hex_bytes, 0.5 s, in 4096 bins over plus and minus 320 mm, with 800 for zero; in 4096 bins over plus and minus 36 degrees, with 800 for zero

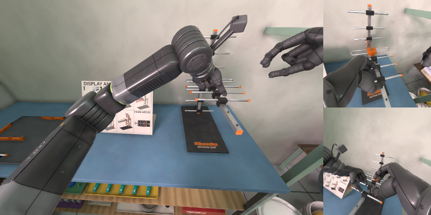R 283 94 304, -60 72 35, -5 -47 88, 24, tips 15 28 124, 24 66 125, 6 66 125, -10 40 66, -22 39 59. L 203 187 366, 65 76 -5, -4 -3 -100, 19, tips 15 -23 124, 15 -69 125, 7 -43 69, -10 -41 60, -21 -40 54. Base. Head 9 29. Camera 517, -1 58 82, 100 2 0

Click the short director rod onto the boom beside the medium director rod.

804801803800800800C0E8008008008008008008008008008008008008008008006177C25FD897850620CFF8007FA7FC8007F98008028068158017FF8077FE7FE805800800800800800
